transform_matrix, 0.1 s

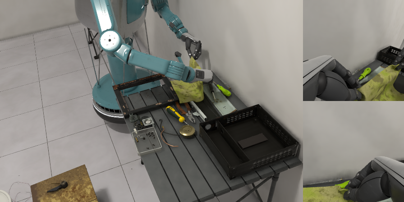R 605 -247 112, -14 63 -77, 97 25 2, 0, tips 17 42 125, 22 53 126, 4 46 124. L 489 -80 112, 21 -75 -63, -96 -27 0, 0, tips 13 -43 124, 22 -50 125, 5 -52 126. Camera 947 -1327 906, -39 68 -62, 90 43 -10
right matrix: -0.206 0.968 -0.143 0.605 0.739 0.250 0.625 -0.247 0.641 0.023 -0.767 0.112; gripper: 0.000; thumb: 0.017 0.042 0.125; index: 0.022 0.053 0.126; middle: 0.004 0.046 0.124
left matrix: 0.170 -0.963 0.208 0.489 -0.604 -0.268 -0.751 -0.080 0.779 0.002 -0.627 0.112; gripper: 0.000; thumb: 0.013 -0.043 0.124; index: 0.022 -0.050 0.125; middle: 0.005 -0.052 0.126

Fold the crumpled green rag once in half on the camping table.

right matrix: -0.206 0.968 -0.143 0.588 0.740 0.250 0.624 -0.263 0.640 0.023 -0.768 0.097; thumb: 0.020 0.079 0.104; index: 0.019 0.026 0.112; middle: 0.005 0.035 0.118
left matrix: 0.143 -0.974 0.175 0.471 -0.611 -0.226 -0.759 -0.096 0.779 0.002 -0.627 0.098; thumb: 0.020 -0.078 0.105; index: 0.018 -0.028 0.113; middle: 0.005 -0.039 0.119
